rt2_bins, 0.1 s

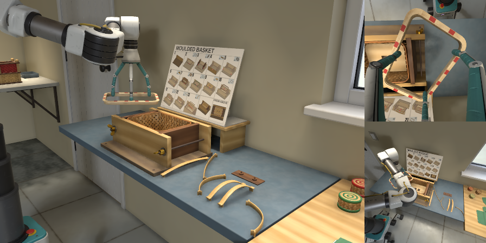R 498 -298 194, -2 3 -100, 62 79 1, 162, tips 0 -82 202, 78 44 200, -79 45 200. Base. Camera -347 -1384 483, 70 65 -28, 68 -73 0

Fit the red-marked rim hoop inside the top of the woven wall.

0 130 110 127 127 130 95 0 128 128 128 129 129 128 128 128 128 128 128 128
